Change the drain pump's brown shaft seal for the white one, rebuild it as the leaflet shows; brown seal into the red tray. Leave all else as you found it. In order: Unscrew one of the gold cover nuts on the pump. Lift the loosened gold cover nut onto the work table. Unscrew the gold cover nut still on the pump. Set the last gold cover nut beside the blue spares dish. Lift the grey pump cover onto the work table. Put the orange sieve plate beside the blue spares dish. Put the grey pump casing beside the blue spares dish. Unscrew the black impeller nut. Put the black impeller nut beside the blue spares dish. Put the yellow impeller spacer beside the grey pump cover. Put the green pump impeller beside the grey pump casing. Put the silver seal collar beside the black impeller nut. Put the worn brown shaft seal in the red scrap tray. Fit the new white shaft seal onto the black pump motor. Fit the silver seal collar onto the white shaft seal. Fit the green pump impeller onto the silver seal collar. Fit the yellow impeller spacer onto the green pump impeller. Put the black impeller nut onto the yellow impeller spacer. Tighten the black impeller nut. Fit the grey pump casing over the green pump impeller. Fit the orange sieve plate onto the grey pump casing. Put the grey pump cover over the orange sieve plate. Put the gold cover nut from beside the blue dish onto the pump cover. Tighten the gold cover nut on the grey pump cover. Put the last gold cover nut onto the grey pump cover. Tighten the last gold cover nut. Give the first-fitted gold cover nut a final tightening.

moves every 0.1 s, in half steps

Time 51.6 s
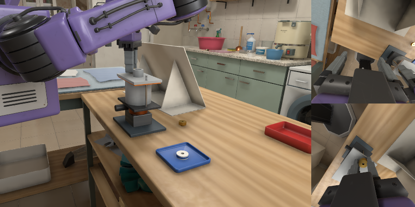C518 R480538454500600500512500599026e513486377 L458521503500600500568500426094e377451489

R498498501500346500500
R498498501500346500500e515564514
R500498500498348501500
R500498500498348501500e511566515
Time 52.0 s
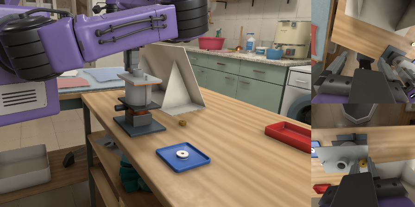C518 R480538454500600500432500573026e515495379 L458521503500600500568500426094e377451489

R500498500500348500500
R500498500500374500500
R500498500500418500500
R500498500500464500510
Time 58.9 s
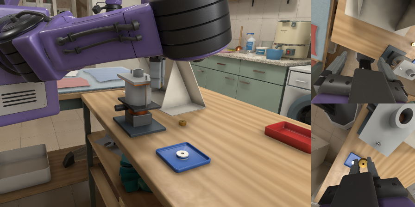C518 R503543411500600501538499592025e511500328 L458521503500600500568500426094e377451489

R521650456498592501500
R511650475499558498500
R505642488
R501620497
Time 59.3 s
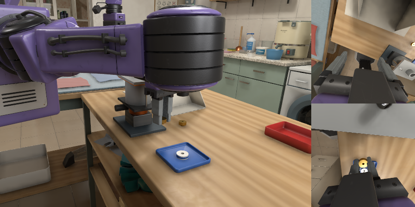C518 R506568406500600499572501569025e509507322 L458521503500600500568500426094e377451489

R500592500
R498562501
R498540501
R500522500
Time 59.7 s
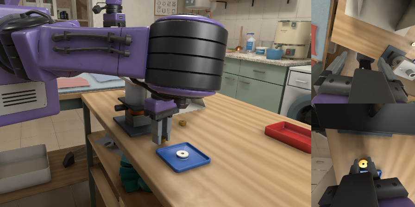C518 R506581406500600500573500568025e509510323 L458521503500600500568500426094e377451489

R500510500
hold
hold
R500500500500500500514
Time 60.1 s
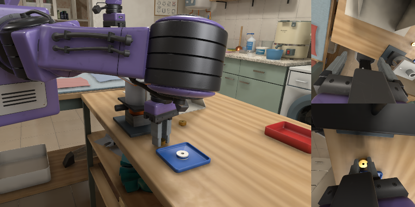C518 R506582406500600500573500569025e510510324 L458521503500600500568500426094e377451489

hold
hold
hold
R500496500
R500474500
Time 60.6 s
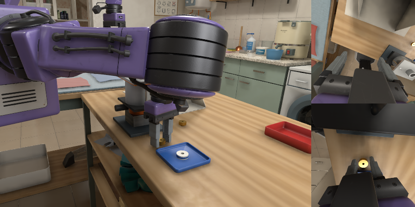C518 R506582406500600500573500569039e510510324 L458521503500600500568500426094e377451489

R501444502500498500500
R499402503500490500500
R496370505500478500500
R493348511500454500500e501470506
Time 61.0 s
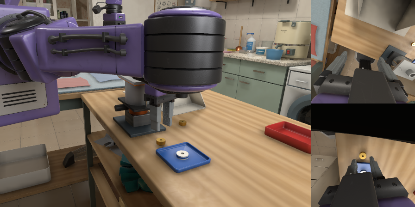C518 R506566406501600501568499573039e509507322 L458521503500600500568500426094e377451489

R487340521498434501500e511462524
R481342536498416501500
R471346551498406501500
R463356569498400501500
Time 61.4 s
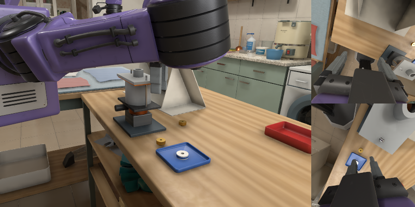C518 R503540412500600500528499596039e511500328 L458521503500600500568500426094e377451489

R452368585498398501515
R442388604498400501500e519426627
R435410616500406500500e514438637
R434444618500420500500e509460640
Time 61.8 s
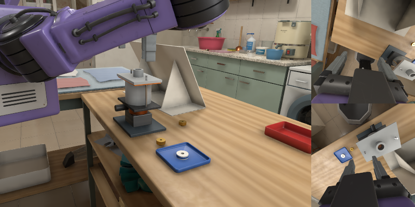C518 R494522428501600500474501597054e514488346 L458521503500600500568500426094e377451489

R440478608501436502500
R457512578501460502500
R475530544
R489528518503492501500
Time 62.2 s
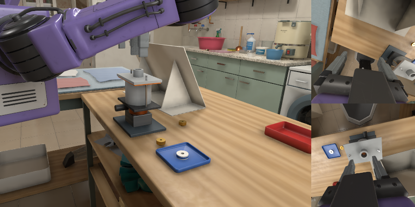C518 R487523440500600499453501588054e515486363 L458521504500600500568500426094e377451489

hold
R498506501
hold
hold
